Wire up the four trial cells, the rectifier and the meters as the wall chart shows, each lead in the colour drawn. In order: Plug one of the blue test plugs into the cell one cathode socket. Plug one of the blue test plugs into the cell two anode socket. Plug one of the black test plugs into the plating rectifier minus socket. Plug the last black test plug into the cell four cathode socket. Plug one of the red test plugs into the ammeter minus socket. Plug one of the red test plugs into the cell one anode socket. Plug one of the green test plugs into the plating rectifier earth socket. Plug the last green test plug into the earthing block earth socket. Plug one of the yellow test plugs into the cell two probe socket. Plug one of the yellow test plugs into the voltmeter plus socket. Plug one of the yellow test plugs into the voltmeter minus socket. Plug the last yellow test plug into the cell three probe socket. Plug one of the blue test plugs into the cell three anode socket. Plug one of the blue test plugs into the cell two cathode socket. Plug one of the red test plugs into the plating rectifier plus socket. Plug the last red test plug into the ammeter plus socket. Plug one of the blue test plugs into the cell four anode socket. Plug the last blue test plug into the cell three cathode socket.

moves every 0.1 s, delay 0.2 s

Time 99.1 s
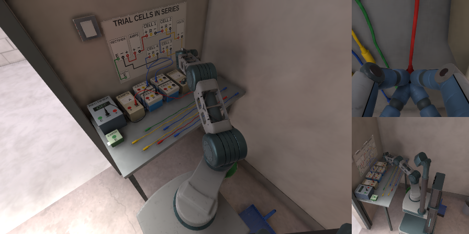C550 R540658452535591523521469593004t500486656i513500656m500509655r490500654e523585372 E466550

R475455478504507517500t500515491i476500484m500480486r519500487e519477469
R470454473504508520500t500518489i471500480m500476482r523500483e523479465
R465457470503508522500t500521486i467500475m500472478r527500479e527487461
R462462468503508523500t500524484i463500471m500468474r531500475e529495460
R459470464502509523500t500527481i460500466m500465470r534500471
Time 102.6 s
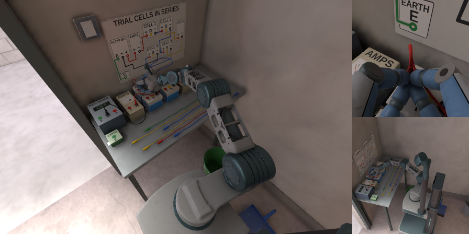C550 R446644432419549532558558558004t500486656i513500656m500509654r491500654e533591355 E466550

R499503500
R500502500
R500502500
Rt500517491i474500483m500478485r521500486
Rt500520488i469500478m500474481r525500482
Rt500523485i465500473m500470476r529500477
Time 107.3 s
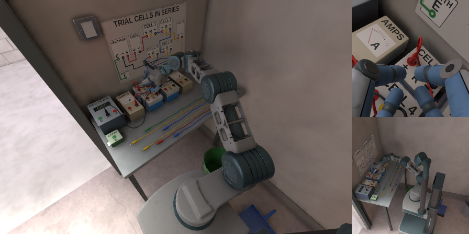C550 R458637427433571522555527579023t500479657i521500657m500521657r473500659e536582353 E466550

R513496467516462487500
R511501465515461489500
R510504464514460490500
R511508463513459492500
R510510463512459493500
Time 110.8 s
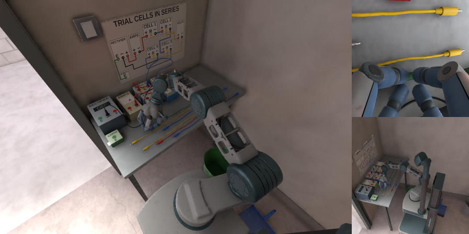C550 R461667373467590472406469514015t500483658i517500657m500517657r484500658e527592345 E466550

R500502500t500506497i491500495m500491495r510500495
R500502500t500505498i496500498m500496498r508500496
R500503500t500506497i494500497m500494497r510500495
R500505500t500508497i492500496m500492496r512500494
R500505500t500509495i490500494m500490494r514500492
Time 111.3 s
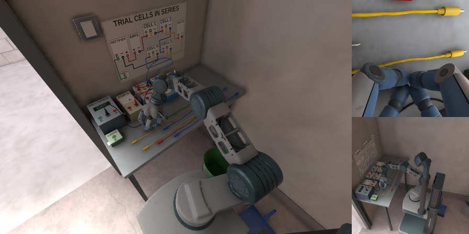C550 R461668373467590472406469514006t500486656i510500655m500511655r487500657e527592345 E466550

Rt500510495i488500493m500488493r516500491
Rt500511494i486500492m500486492r518500489
Rt500512494i486500492m500486492r519500489
hold
hold
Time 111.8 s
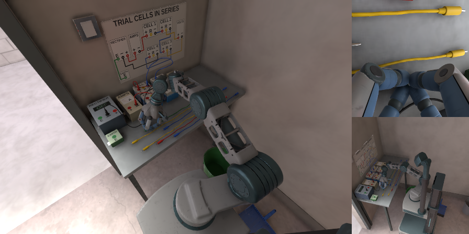C550 R461668373466590473406469514004t500487656i510500654m500510654r487500656e527593345 E466550

hold
R500502499
R500499499
R500496500
R500493500
hold
R500498500
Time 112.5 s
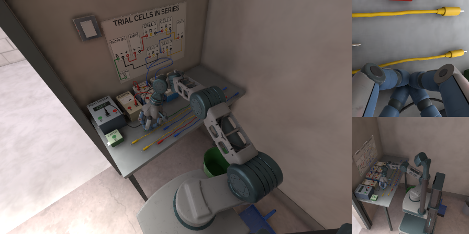C550 R462667373467590472406469514004t500487656i509500654m500510654r487500656e527592345 E466550

hold
hold
Rt500515492i481500488m500481488r524500485
Rt500524484i469500475m500469475r537500471e500491499
Rt500529478i463500466m500463466r543500461e499479499
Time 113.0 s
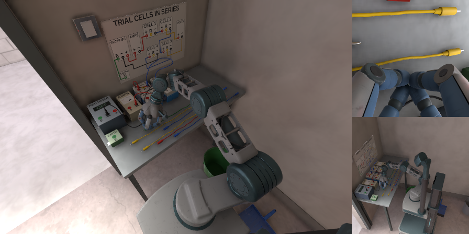C550 R462666373467590472406469514004t500487656i509500654m500510654r487500656e528591345 E466550

Rt500530478i463500466m500463466e498475501
Re497475503
Re497477503
hold
Re495477504
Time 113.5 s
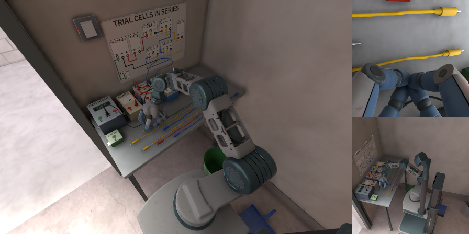C550 R462667373466590472406469514002t500487656i508500654m500508653r487500656e527582346 E466550

hold
Re492470507
Re486457512
Re486469509
Re490483505
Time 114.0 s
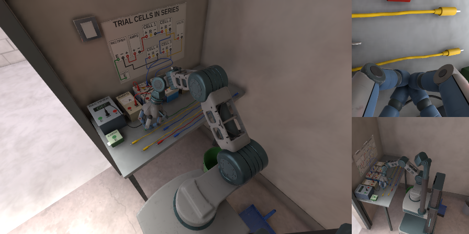C550 R461666373466590472406469514002t500487656i508500654m500508653r487500656e525575348 E466550

R501494499
R500488500501499500500
R498480497503497502500
R495474494505495503500
R489474488509491505500
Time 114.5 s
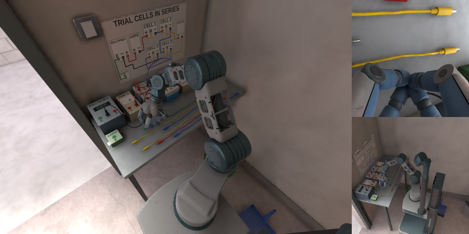C550 R462663373466590473406468513002t500487656i508500654m500508653r487500656e521564350 E466550

R483478481513487508500
R478482476517483510500
R474485473520481511500
R472487471522480510500
R472487470523480509500
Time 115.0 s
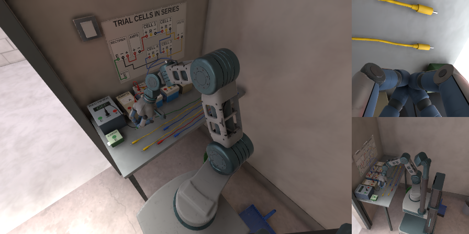C550 R453651365458590485412456483002t500487656i508500654m500508653r487500656e525557337 E466550

R472488473523481508500
R473488477523481507500
R474488482524481506500
R474487487525482506500
R475487494526482505500
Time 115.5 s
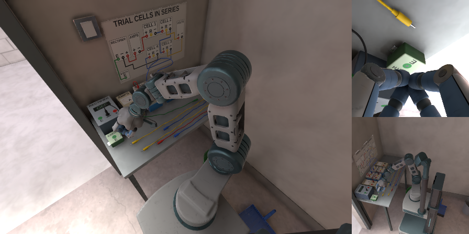C550 R438645351446584505434461436002t500487656i508500654m500508653r487500656e528551323 E466550

R476486500526483503500
R476486508526484502500
R477484515527484502500
R478484522528485501500
R479485527528486500500
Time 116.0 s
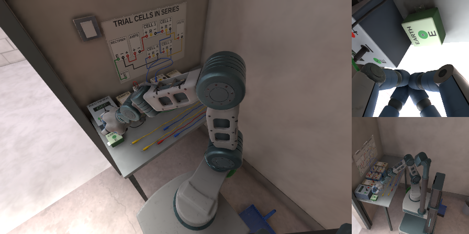C550 R425637351436573523462496408002t500487656i508500654m500508653r487500656e525550319 E466550

R480488528527487500500
R482491527525489499500
R484497523522491499500
R485504519519492499500
R488512514516494499500
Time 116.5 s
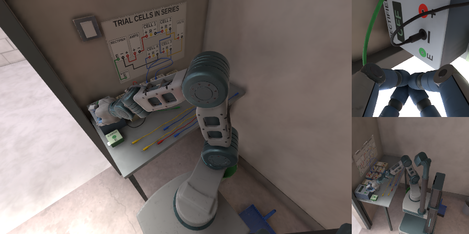C550 R413630365428558538485541410002t500487656i508500654m500508653r487500656e518552321 E466550

R490518509512496499500
R493519505509497499500
R495516503506498499500
R498510501504499500500
R499504500
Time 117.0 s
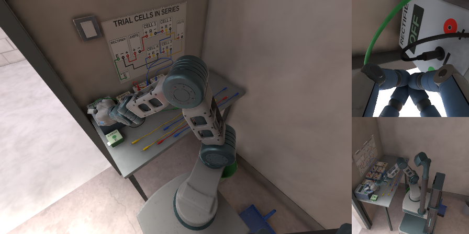C550 R408636371425550544494561421002t500487656i508500654m500508653r487500656e507556325 E466550

hold
hold
hold
R500501500
R500502500499500500500
R500503500
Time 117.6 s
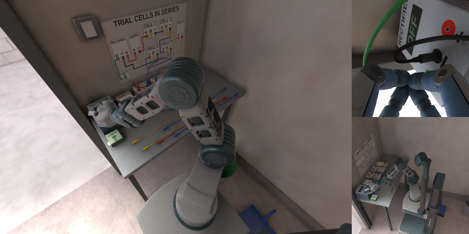C550 R407639371425548545495563423002t500487656i508500654m500508653r487500656e504557325 E466550

R500503500
R500504500
R500503500
R500503500
R500502500
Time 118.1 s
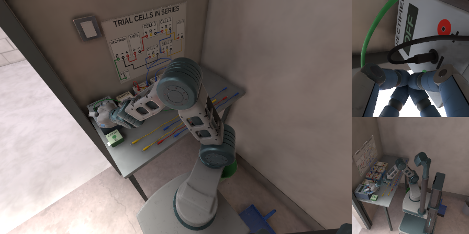C550 R407641371425549544495563422002t500487656i508500654m500508653r487500656e503558325 E466550

R500503500
hold
hold
R501501500497501495500t500532475i461500462m500461462r546500456
R502500499494501490500t500534473i459500458m500459458r548500452
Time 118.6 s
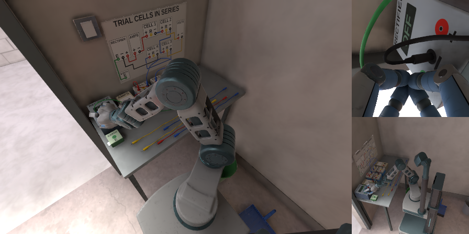C550 R407642371425548544495563422002t500487656i508500654m500508653r487500656e503558325 E466550

R502499499493500487500t500534472i458500457m500458457r549500450
R503499498493500488500
R502501498495500492500
R502504498
R502507499
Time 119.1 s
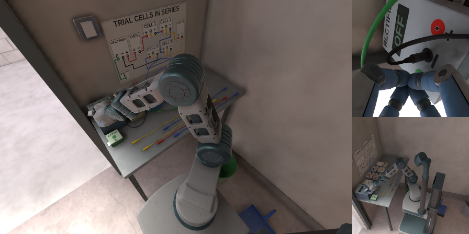C550 R408641371434564540504555417002t500487656i508500653m500508653r487500657e505556326 E466550

R502507499
R503509498
R503510498
R503510498
R503511499
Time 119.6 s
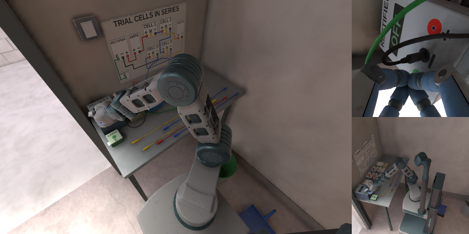C550 R408642370434564540504555417002t500487656i508500653m500508653r487500657e504556326 E466550

hold
hold
hold
hold
R502509499
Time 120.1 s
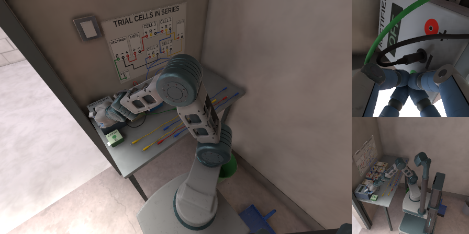C550 R408644370434564540504555417002t500487656i508500653m500508653r487500657e503556327 E466550

R502510499
R502507499499500498500
R501503500499500498500
R501501500499500499500
R500500501t500534473i459500458m500459458r548500451
R500499501t500526481i467500472m500467472r540500466
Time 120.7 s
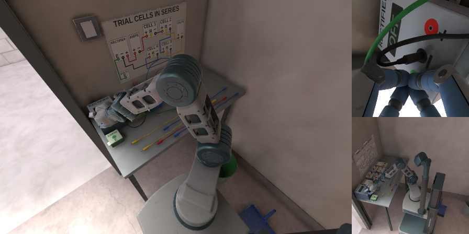C550 R408644370434564540503555417002t500487656i508500653m500508653r487500657e503556327 E466550

Rt500509494i489500493m500490493r517500489
Rt500496501i508500503m500508503r497500500
Rt500494502i510500504m500510504r494500501
Rt500494502r494500501
Rt500494502r494500502
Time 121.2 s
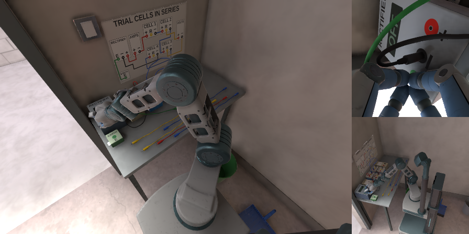C550 R408644370435565539504555416005t500486656i510500654m500511654r486500656e503556327 E466550

R499499500r495500501
R499498500i501500500r496500501
R500497500r498500500
R501496499t500498500i503500500m500503500
R507494496499501500500t500499500
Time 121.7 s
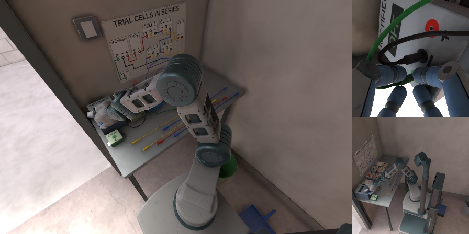C550 R408643370435565539504555416020t500479658i518500658m500518657r479500658e504556327 E466550

R513491492497503501500
R517486490492508502500t500501500r501500500
R519481489487514502500
R519478490482520503500
R519478492478525503500
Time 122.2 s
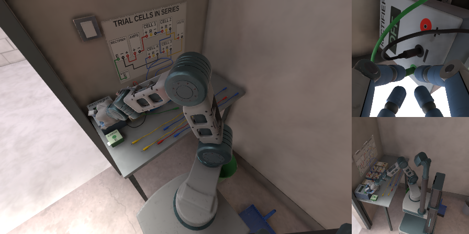C550 R413639368436566539498550413024t500478658i521500658m500521657r478500658e510553324 E466550

R522483498475530504500
R526488506475534504500
R530493513476536504500
R531497517477537504500
R532501519479538503500
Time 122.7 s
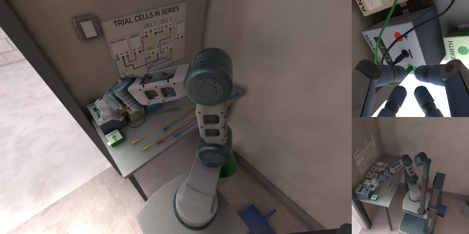C550 R425630366450578538453513413023t500479658i521500658m500521657r479500658e520550321 E466550

R532503521481539503500
R532505522483541503500
R533506523485541502500
R532507523487541502500
R532508523489542502500e493507510
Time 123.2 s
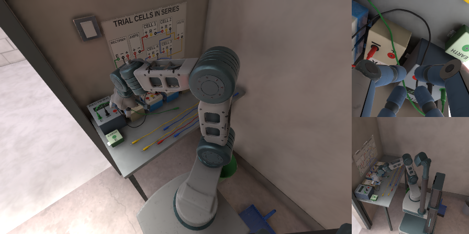C550 R442630376471589535407484466023t500479658i521500658m500521657r479500658e522550323 E466550

R532508522491543501500
R533509522493543501500
R531510522496543500500
R531511522498544499500
R531511522500544499500
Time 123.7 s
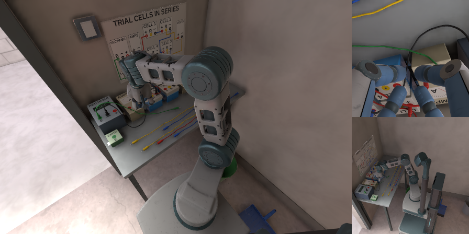C550 R460634388494595530412481544023t500479658i521500658m500521657r479500658e519552328 E466550

R532513522502543499500
R532514522504543499500
R531515521506542498500
R529517519508539497500
R526518517508535497500e486516518
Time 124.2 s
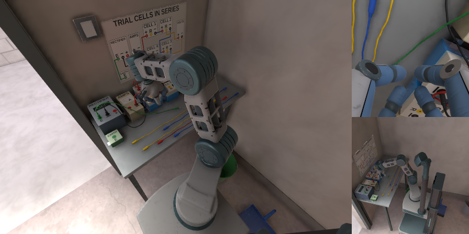C550 R478641400518595525472481594023t500479658i521500658m500521657r479500658e511556336 E466550

R523520513508529497500
R520523510507523498500
R514522506506516498500
R509517504504510499500
R505509502502505499500
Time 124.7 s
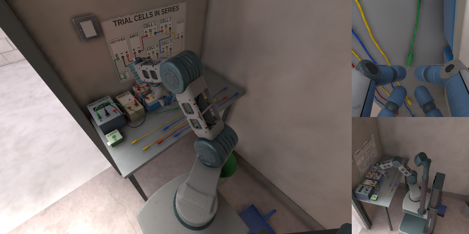C550 R492651409536591520528468590023t500479658i521500658m500521657r479500658e504563345 E466550

R502503500
hold
hold
R504501502
R508503504
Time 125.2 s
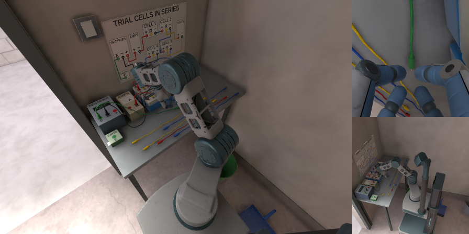C550 R494656410540590520537464586023t500479658i521500658m500521657r479500658e503565347 E466550

R512506506501499501500
R513508506
R509510505
R504513503
R501514502
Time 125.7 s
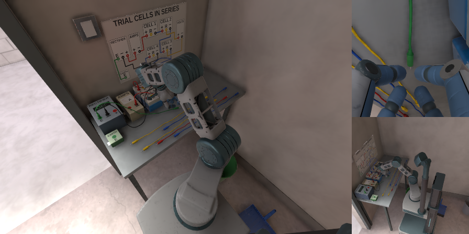C550 R499658412539590521536464586023t500479658i521500658m500521657r479500658e506565348 E466550

R501514501
R500512500
R499510500t500506500i495500500m500495500r505500500
R499507500
R500505501t500505499i495500500m500495500r505500500
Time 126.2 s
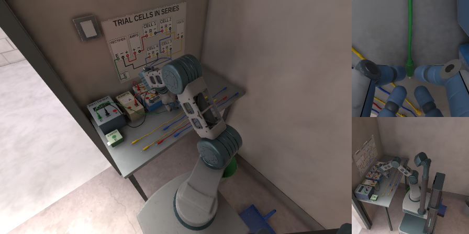C550 R500665413539590521536464586023t500479658i521500658m500521657r479500658e505568350 E466550

R500504501t500504498i496500498m500496498r504500498
R500503500t500507496i490500495m500490495r510500495
Rt500500501i499500500m500499500r501500500
R500501500t500501499i497500498m500498499r502500499
R500503500t500506497i489500495m500492496r509500496
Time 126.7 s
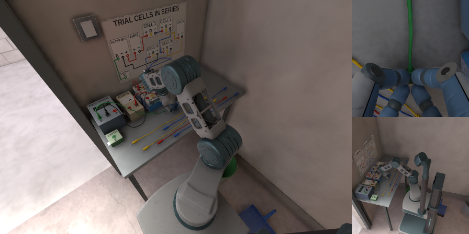C550 R500668413539590521536464586008t500487656i514500656m500513656r487500656e504569351 E466550

R500504500t500510494i484500491m500486492r515500491
R500504500
R500504500r512500493
R500504500r512500493
R501504500t500511494i482500490m500487492r514500491
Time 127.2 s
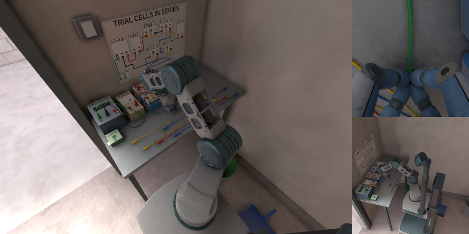C550 R499668413538590522536464586004t500487656i513500656m500510654r490500655e504569352 E466550

Rm500486492r515500491
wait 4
R501503500
R501500500
R501497499
R500494499
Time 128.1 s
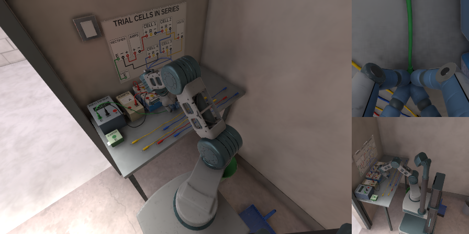C550 R499668413538590522536464586003t500487656i513500656m500509654r490500655e504569352 E466550

R500493499t500508496i488500493m500492495r509500495
Rt500504498i493500496m500497498r504500498
hold
Rt500506497i490500495m500494497r506500496
Rt500507497i488500494m500492496r509500495
